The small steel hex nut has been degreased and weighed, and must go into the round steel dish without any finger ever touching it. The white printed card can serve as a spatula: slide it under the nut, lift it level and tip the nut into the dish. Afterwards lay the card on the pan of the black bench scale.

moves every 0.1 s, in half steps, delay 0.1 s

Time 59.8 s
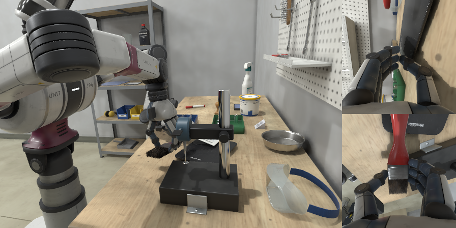C516 R485569411509599492588488453045t500467645i523529647m500530647r477527646e451493347 L512580467582514445486599504000t500508644i523495646m500494646r477494646e476502537

R420516451510486506500 L503470499489500485500
R420514451509488506500 L506464496489500485500
R420514453508488507500e455512428 L515464495492498488500
R422518454510486506500e453522428 L529468492495496491500e495492502
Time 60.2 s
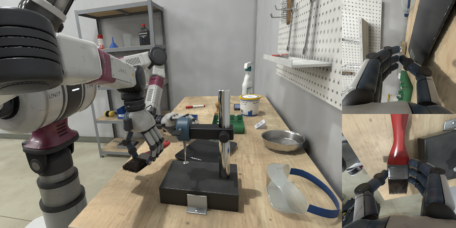C516 R468572401506600499592494461045t500467645i523529647m500530647r477527646e443495330 L513573466583501445496600497000t500508644i523495646m500494646r477494646e476505538

R427528456509488506500e453526434 L548466489495494491500
R434536461507490505500e458530444 L562462486495492491500
R458540475505492504500 L571466485497492492500
R479540487 L574480487498490495500
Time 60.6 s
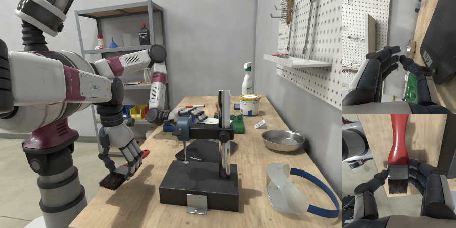C516 R453578393503600506595499469045t500467645i523529647m500530647r477527646e433500316 L524565464586494449503600493000t500508644i523495646m500494646r477494646e476502537

R495530496 L579492491499490497500
R500520500 L580498493498490499500
R500520500 L581498491498490499500
R500524500 L579500491500490500500
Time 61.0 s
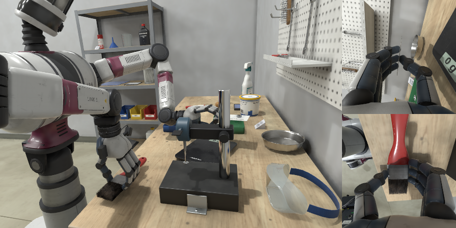C516 R451584392502600506595500470045t500467645i523529647m500530647r477527646e432504314 L541563462589491455506599492000t500508644i523495646m500494646r477494646e479502531

R500522500 L579502491500490500500
R500514500 L576500492500490500500
R500506500 L563500493500492500500
R500502500 L543500495500494500500
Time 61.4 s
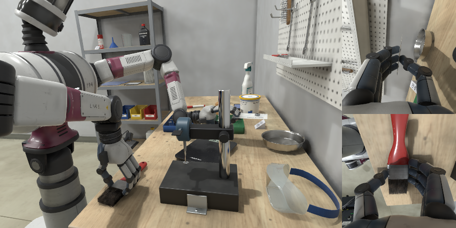C516 R451588392502600506595500470045t500467645i523529647m500530647r477527646e433506315 L558563460592490461507599492000t500508644i523495646m500494646r477494646e483503524

L520502497500496500500
L506502500
hold
hold
R500502500t500520495i500487497m500485496r500490498 L499508497504500510500e497494507
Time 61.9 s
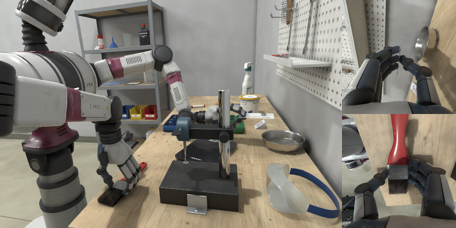C516 R451588392502600506595500470045t500467645i523529647m500530647r477527646e433506315 L562563460592490463508599492000t500508644i523495646m500494646r477494646e484504521

R500504500t500507499i500496499m500495499r500497499 L500518494509500521500
Rt500499500i500501500m500501500r500501500 L501520492509500525500
Rt500498500i500502500m500502500r500502500 L504518491509500525500
Rt500498500i500503500m500504500r500504500 L503520493511500526500
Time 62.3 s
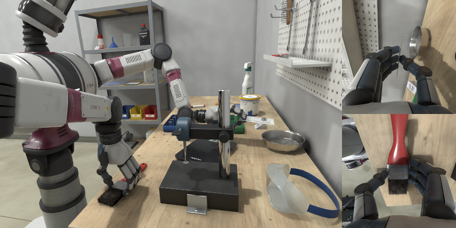C516 R452589392502600506595500470047t500465645i523530647m500530647r477528646e433506315 L563566459593503463496600497000t500508644i523494646m500494646r477494646e484501521

Rt500497500i500504500m500504500r500504500 L503520493511500526500
Rt500489500i500513500m500512500r500513501 L505518493509500525500
Ri500511500m500510500 L508516497510500523500
Rt500494500i500508500 L508506497511500522500
